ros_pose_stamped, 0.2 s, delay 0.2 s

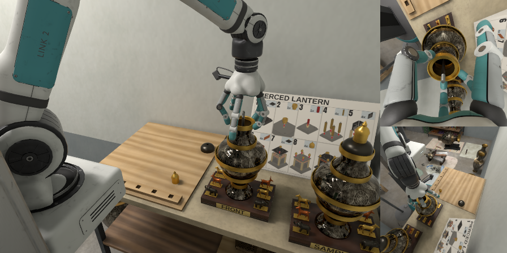R 468 -311 295, -2 0 -100, 24 -97 0, 67, tips 0 -41 147, 94 -30 144, 24 34 146, -24 34 146, -89 -29 145. Base. Camera -187 -435 641, 80 36 -48, 38 -92 -5
pose: {position: {x: 0.4683, y: -0.3113, z: 0.2955}, orientation: {x: -0.993, y: -0.122, z: 0.008, w: 0.001}}
gripper: {position: 0.0667}
thumb: {thumb_x: 0.0000, thumb_y: -0.0409, thumb_z: 0.1465}
index: {index_x: 0.0939, index_y: -0.0304, index_z: 0.1436}
middle: {middle_x: 0.0245, middle_y: 0.0337, middle_z: 0.1464}
ring: {ring_x: -0.0239, ring_y: 0.0339, ring_z: 0.1463}
little: {little_x: -0.0891, little_y: -0.0293, little_z: 0.1453}
base: {forward: 0.0000, left: 0.0000, turn_left: 0.000}

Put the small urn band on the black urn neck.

pose: {position: {x: 0.4679, y: -0.3117, z: 0.2919}, orientation: {x: -0.993, y: -0.122, z: 0.008, w: 0.001}}
gripper: {position: 0.0517}
thumb: {thumb_x: 0.0000, thumb_y: -0.0380, thumb_z: 0.1465}
index: {index_x: 0.0938, index_y: -0.0303, index_z: 0.1437}
middle: {middle_x: 0.0224, middle_y: 0.0326, middle_z: 0.1468}
ring: {ring_x: -0.0239, ring_y: 0.0318, ring_z: 0.1467}
little: {little_x: -0.0897, little_y: -0.0290, little_z: 0.1450}
base: {forward: -0.0002, left: 0.0002, turn_left: 0.000}
